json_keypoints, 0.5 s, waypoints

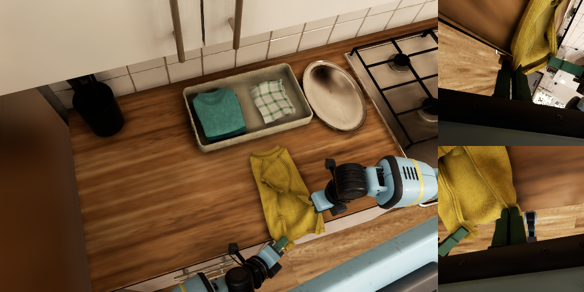R 482 -95 967, -4 10 -99, 2 -99 -10, 2. L 431 35 922, 38 -79 -49, 22 -43 87, 5. Base. Camera 330 266 1944, 40 -13 -91, -29 -96 1
{"right": {"points": [486.7, -107.0, 1086.7, 481.8, -83.8, 968.6, 482.2, -105.7, 966.3]}, "left": {"points": [385.4, 129.6, 980.5, 433.6, 29.6, 933.2, 428.2, 40.4, 911.5]}, "base": [0.0, 0.0, 0.000]}

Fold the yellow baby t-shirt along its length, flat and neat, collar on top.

{"right": {"points": [489.9, -134.5, 1094.6, 484.7, -98.7, 979.7, 486.6, -118.1, 975.3]}, "left": {"points": [385.5, 129.1, 981.3, 433.4, 30.1, 932.0, 428.5, 39.9, 912.6]}}
